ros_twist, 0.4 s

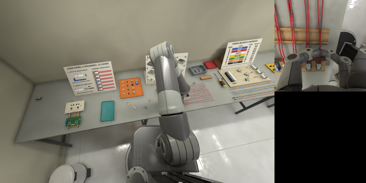R 448 -187 27, -7 -3 -100, -98 -19 8, 0, tips 0 -11 159, 30 125 157, 0 7 163, -30 125 157. Base. Camera 9 157 986, 53 0 -85, 1 -100 0

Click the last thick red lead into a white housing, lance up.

twist: {linear: {x: 0.000, y: 0.000, z: 0.008}, angular: {x: 0.00, y: 0.00, z: 0.00}}
gripper: {position: 0.001}
thumb: {thumb_x: 0.000, thumb_y: 0.022, thumb_z: -0.021}
index: {index_x: 0.000, index_y: -0.016, index_z: 0.013}
middle: {middle_x: 0.000, middle_y: -0.046, middle_z: -0.037}
ring: {ring_x: 0.000, ring_y: -0.016, ring_z: 0.014}
cmd_vel: {linear: {x: 0.000, y: 0.000}, angular: {z: 0.000}}
